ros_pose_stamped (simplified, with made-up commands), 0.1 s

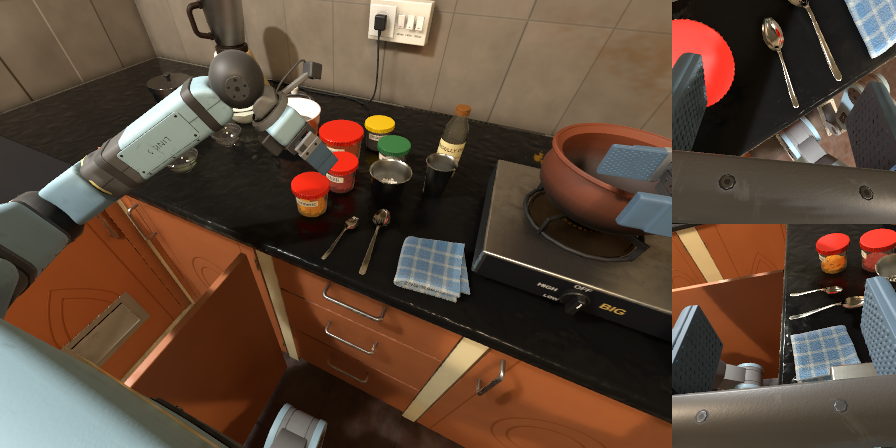R 518 -150 288, -5 100 -7, 100 5 -4, 94. L 538 272 195, 36 -49 -79, -59 -78 21, 94. Camera 139 35 495, 62 30 -73, 44 -90 0
right_pose: {position: {x: 0.5177, y: -0.1497, z: 0.2876}, orientation: {x: -0.516, y: -0.519, z: -0.459, w: 0.505}}
right_gripper: {position: 0.0940}
left_pose: {position: {x: 0.5384, y: 0.2718, z: 0.1949}, orientation: {x: 0.906, y: -0.273, z: 0.259, w: 0.194}}
left_gripper: {position: 0.0940}

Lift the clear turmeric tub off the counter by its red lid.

right_pose: {position: {x: 0.5177, y: -0.1497, z: 0.2878}, orientation: {x: -0.515, y: -0.519, z: -0.459, w: 0.505}}
left_pose: {position: {x: 0.5462, y: 0.2812, z: 0.1769}, orientation: {x: 0.933, y: -0.249, z: 0.218, w: 0.142}}
